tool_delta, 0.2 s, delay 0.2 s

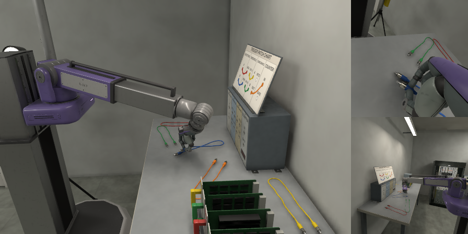R 17 555 979, -3 100 -5, -43 3 90, 0, tips 17 38 104, 19 56 103, 7 33 70, -8 29 65, -17 31 57. Base. Camera 589, -2 37 93, 100 5 0

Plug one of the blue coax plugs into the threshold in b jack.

R481512473506484550501t504523481i505479484m500500500r499500498l500500501 B500500500
